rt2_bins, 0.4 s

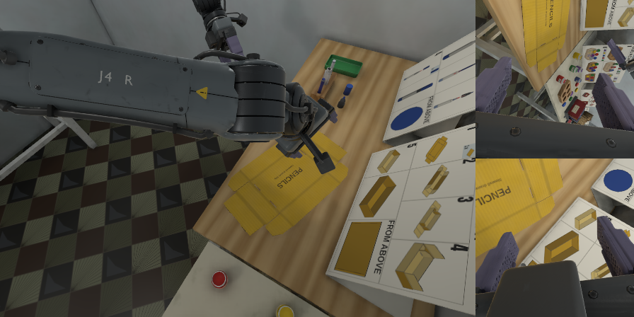R 501 -101 1042, 23 58 -78, 34 71 62, 94. L 219 42 1026, 69 -43 -57, 49 -30 82, 94. Base. Camera 530 -448 1445, -30 45 -84, 86 50 -4

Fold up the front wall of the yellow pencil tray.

0 116 121 118 124 122 147 0 128 128 128 128 128 128 0 128 128 128
